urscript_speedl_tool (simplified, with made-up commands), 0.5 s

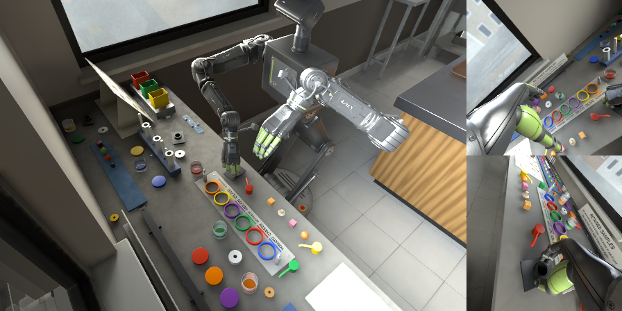R 12 934 791, 0 100 0, 6 0 -100, 28, tips 15 24 124, 24 67 125, 6 68 125, -10 40 64, -21 39 57. L 124 613 628, 0 100 0, 84 0 54, 96, tips 15 12 123, 21 -106 124, 4 -106 125, -13 -107 122, -28 -104 102. Base. Camera 962, 0 73 68, 100 -1 0

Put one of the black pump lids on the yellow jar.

right: speedl(in_tool([-0.005, -0.007, -0.063, 0.00, 0.00, 0.00]), a=5)
right: rq_move(219)
right: set_thumb([0.000, 0.003, -0.002])
right: set_index([-0.001, -0.003, -0.001])
right: set_middle([0.000, -0.003, -0.001])
right: set_ring([0.000, -0.001, -0.009])
right: set_little([0.000, 0.000, -0.007])
left: speedl(in_tool([0.000, 0.000, 0.000, 0.00, 0.00, 0.00]), a=5)
left: rq_move(0)
left: set_thumb([0.000, 0.000, 0.000])
left: set_index([0.000, 0.000, 0.000])
left: set_middle([0.000, 0.000, 0.000])
left: set_ring([0.000, 0.000, 0.000])
left: set_little([0.000, 0.000, 0.000])
set_base([0.000, 0.000, 0.000])
